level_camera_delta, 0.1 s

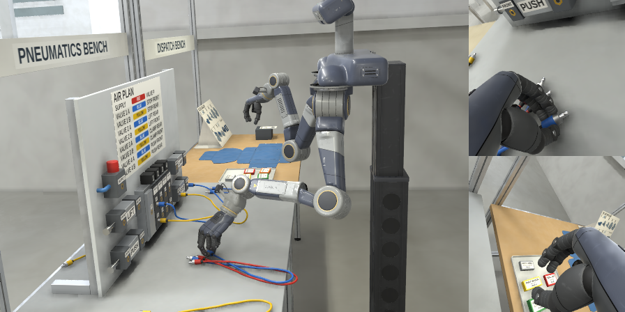R 58 405 2289, -14 98 15, -67 -21 71, 27, tips 15 26 124, 24 68 126, 6 68 125, -10 40 66, -21 39 59. L -117 699 1567, -11 99 10, 81 3 59, 10, tips 15 -34 124, 24 -60 125, 6 -59 125, -10 -40 65, -21 -39 58. Base. Camera 1557, -1 24 97, 100 5 0

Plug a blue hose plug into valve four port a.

R500500500 L503477495500500500490t503475490i498512496m499512495r500500497l501500498 B500500500
